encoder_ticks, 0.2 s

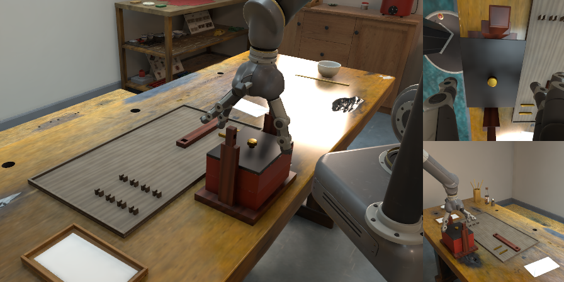R joints -7 1 31 135 -13 48 -12, 344 217 163, 3 2 -100, 79 61 4, 152, tips 0 -89 177, 30 119 162, 0 90 178, -30 123 159. Torso joints 673. Base. Camera -400 562 567, 84 -27 -47, -29 -96 4
1973,2058,2401,3587,1895,2600,1906,152,0,-89,177,30,119,162,0,90,178,-30,123,159,673,0,0,2048

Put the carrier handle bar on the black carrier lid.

1974,2057,2401,3586,1896,2603,1903,152,0,-94,176,30,124,157,0,91,178,-30,125,156,673,0,0,2048
